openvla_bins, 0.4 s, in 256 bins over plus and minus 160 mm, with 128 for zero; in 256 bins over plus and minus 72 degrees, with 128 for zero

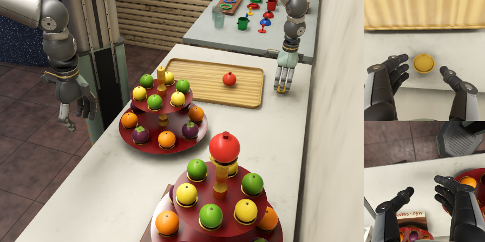R -295 -4 957, 0 77 63, 37 -59 72, 44, tips 0 -31 145, 23 29 146, 0 30 146, -23 29 146. L 413 -160 1363, 0 78 62, 33 -59 74, 67, tips 0 43 145, 23 -42 146, 0 -42 147, -23 -41 146. Base. Camera 1585, 0 -78 -63

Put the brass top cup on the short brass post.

128 128 128 128 128 128 89 128 128 128 128 128 128 128 128 128 128 128 128 129 136 135 127 127 129 136 128 128 128 128 128 128 128 128 128 128 128 128 128 128 128
